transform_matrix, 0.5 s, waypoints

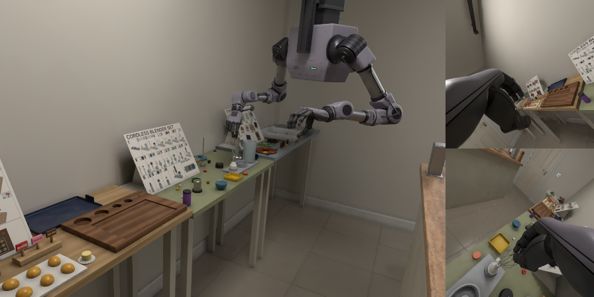R 278 -276 992, 0 0 -100, 71 71 0, 0, tips 15 41 123, 21 56 125, 5 55 124, -11 40 64, -27 38 58. L 370 281 1145, 67 -2 -74, -72 22 -66, 40, tips 15 -19 124, 23 -74 125, 5 -75 125, -13 -75 122, -34 -75 109. Base. Camera 1277 1230 1393, -50 -83 -26, -86 51 6
right matrix: -0.706 0.708 0.002 0.278 0.708 0.706 0.000 -0.276 -0.002 0.001 -1.000 0.992; gripper: 0.000; thumb: 0.015 0.041 0.123; index: 0.021 0.056 0.125; middle: 0.005 0.055 0.124; ring: -0.011 0.040 0.064; little: -0.027 0.038 0.058
left matrix: -0.175 -0.722 0.669 0.370 -0.976 0.219 -0.019 0.281 -0.133 -0.656 -0.743 1.145; gripper: 0.040; thumb: 0.015 -0.019 0.124; index: 0.023 -0.074 0.125; middle: 0.005 -0.075 0.125; ring: -0.013 -0.075 0.122; little: -0.034 -0.075 0.109
base: 0.000 0.000 0.000

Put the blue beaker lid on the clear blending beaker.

right matrix: -0.706 0.708 0.002 0.278 0.708 0.706 0.000 -0.276 -0.002 0.001 -1.000 0.997; gripper: 0.014; thumb: 0.015 0.032 0.125; index: 0.022 0.062 0.125; middle: 0.005 0.060 0.125; ring: -0.011 0.040 0.066; little: -0.027 0.037 0.059
left matrix: -0.175 -0.722 0.669 0.370 -0.976 0.219 -0.019 0.280 -0.133 -0.656 -0.743 1.144; middle: 0.005 -0.074 0.125; ring: -0.014 -0.075 0.122; little: -0.034 -0.075 0.110
